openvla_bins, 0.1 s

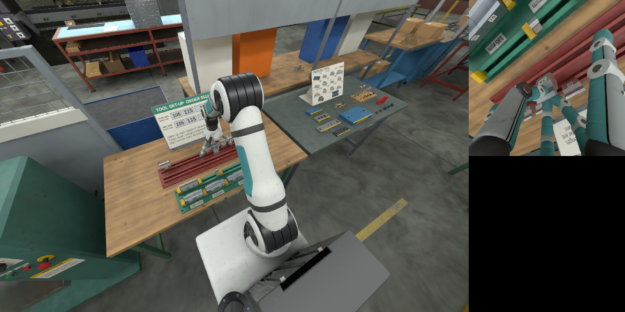R -117 -62 952, 0 61 79, -47 -70 53, 5, tips 0 -10 145, 100 -33 140, 6 9 146, -6 9 146, -90 -29 144. Camera 877, 0 -61 -79

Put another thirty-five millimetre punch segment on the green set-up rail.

126 143 116 128 128 128 32 128 128 128 128 128 128 128 128 128 128 128 128 128 128 128
